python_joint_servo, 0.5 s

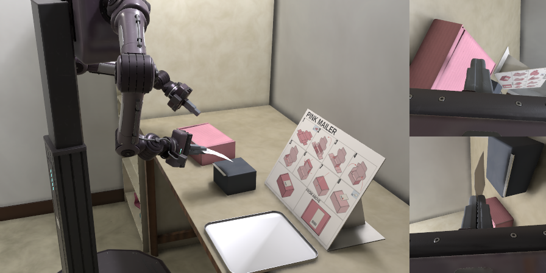R joints -41 65 -52 107 64 11 -44, 266 -300 164, 93 17 -31, -31 -5 -95, 0. L joints -12 25 -9 96 -43 -13 -80, 452 113 131, 51 -64 -58, 35 -45 82, 0. Torso joints 880. Base. Camera -399 -1618 827, 42 82 -38, 89 -46 0
right.servo_j([-0.711, 1.130, -0.913, 1.870, 1.119, 0.199, -0.770])
right.gripper.move(0.000)
left.servo_j([-0.213, 0.429, -0.153, 1.679, -0.759, -0.227, -1.391])
left.gripper.move(0.000)
torso.move(0.880)
base.move(0.000, 0.000, 0.000)

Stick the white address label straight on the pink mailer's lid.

right.servo_j([-0.712, 1.127, -0.913, 1.867, 1.125, 0.206, -0.769])
left.servo_j([-0.214, 0.429, -0.153, 1.681, -0.758, -0.227, -1.391])
